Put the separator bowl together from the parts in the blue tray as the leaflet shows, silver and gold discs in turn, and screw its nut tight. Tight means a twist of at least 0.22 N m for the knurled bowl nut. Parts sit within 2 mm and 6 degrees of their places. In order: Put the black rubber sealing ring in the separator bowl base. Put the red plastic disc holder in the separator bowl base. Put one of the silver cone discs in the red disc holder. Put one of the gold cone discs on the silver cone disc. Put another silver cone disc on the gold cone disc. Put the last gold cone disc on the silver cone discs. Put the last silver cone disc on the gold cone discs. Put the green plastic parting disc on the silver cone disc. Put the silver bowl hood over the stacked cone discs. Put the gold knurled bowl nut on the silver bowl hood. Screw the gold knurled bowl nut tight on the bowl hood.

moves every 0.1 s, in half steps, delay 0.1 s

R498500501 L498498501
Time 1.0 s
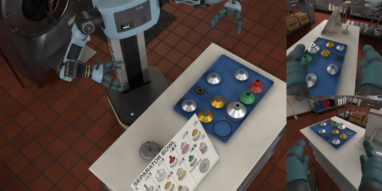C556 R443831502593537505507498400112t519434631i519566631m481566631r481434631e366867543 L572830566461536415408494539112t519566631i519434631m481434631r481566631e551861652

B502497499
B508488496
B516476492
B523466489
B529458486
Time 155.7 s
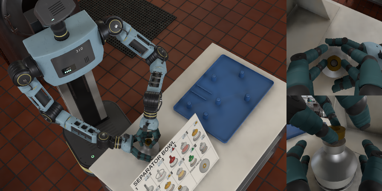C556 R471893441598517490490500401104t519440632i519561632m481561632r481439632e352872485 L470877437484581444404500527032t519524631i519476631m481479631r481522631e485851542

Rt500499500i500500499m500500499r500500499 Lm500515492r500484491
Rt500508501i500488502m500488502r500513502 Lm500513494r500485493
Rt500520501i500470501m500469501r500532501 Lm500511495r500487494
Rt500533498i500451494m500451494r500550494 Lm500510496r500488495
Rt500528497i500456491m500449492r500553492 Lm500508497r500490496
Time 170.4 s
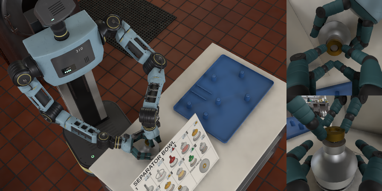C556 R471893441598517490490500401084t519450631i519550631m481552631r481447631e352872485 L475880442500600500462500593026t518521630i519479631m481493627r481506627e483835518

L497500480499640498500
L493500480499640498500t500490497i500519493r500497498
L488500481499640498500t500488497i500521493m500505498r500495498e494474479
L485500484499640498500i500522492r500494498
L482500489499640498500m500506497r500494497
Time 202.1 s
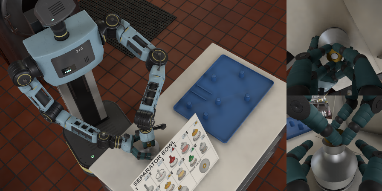C556 R471893441598517489489500401084t519450631i519550631m481552631r481447631e352872485 L471881440500600500520500402000t522504629i519487631m481497628r481510631e486824515

Li500502500
L500498503498516501500m500492503
L500498503498538501500
L500498503500546500500
L500498500500536500500
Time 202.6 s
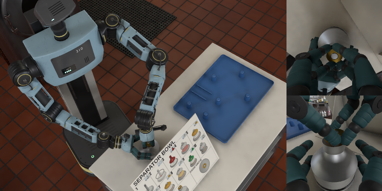C556 R471893441598517489489500401084t519450631i519550631m481552631r481447631e352872485 L471881440500600500509500400001t522503629i519487631m481497628r481511631e486824516

L500498500
Lm500491503
hold
hold
Lt497507502i500502499
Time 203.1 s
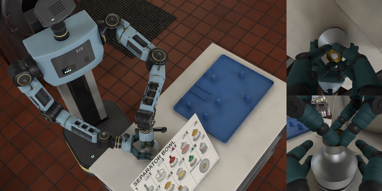C556 R471893441598517489488500401084t519450631i519550631m481552631r481447631e352872485 L471881440500600500498500400000t523503628i519486632m481498628r481512631e486824516

Lt497511503i500498500m500486503r500504500
Lt497520503i500489500m500478503r500513500
Lt497526503i500483500m500472503r500518500
Lt497526503i500484499m500469504r500516500
Lt497517500i500490499m500474502
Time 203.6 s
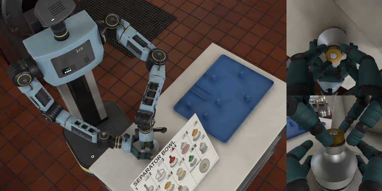C556 R471893441598517489489500401084t519450631i519550631m481551631r481447631e352872485 L471881440500600500497500400031t520522631i519475632m481481630r481524631e486824515

Lt499506500m500490501
Li500499500m500498500
Lm500503500
hold
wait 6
Rt500487500i500512500m500467503r500535502 L498484501
